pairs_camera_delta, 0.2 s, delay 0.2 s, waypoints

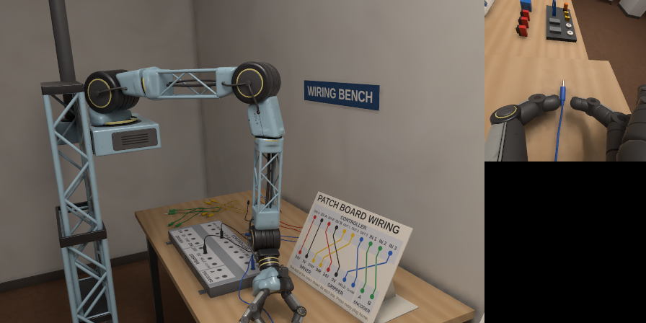R 104 460 1169, 13 83 -55, -96 -3 -28, 16, tips 0 -21 158, 30 125 157, 0 18 160, -30 123 159. Base. Camera 765, -5 -97 -24

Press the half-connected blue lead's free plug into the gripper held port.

position x=+2 y=+4 z=-7 grip=-1 thumb thumb_x=+0 thumb_y=+0 thumb_z=-1 index index_x=+0 index_y=+0 index_z=+1 middle middle_x=+0 middle_y=-1 middle_z=+0 ring ring_x=+0 ring_y=+2 ring_z=-2 | base forward=+0 left=+0 turn_left=+0.1
